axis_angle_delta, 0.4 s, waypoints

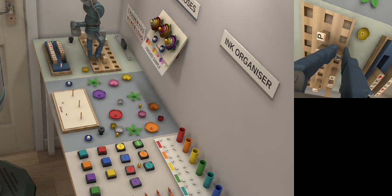R 597 -42 893, 0 0 -100, -96 29 0, 17. Base. Camera -222 -1349 1886, 54 57 -62, 79 -60 13

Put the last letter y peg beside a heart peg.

position: -0.2 0.0 4.4; gripper: 0.0
base: 0.0 0.0 0.0
